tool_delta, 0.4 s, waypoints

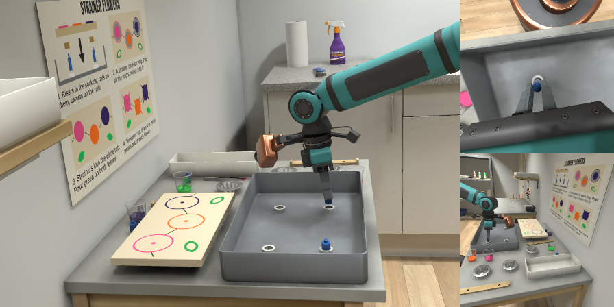R 194 497 1261, 14 99 -2, -9 0 -100, 17. Camera 550, -2 29 96, 100 8 0

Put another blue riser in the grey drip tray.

R497500521501500500483
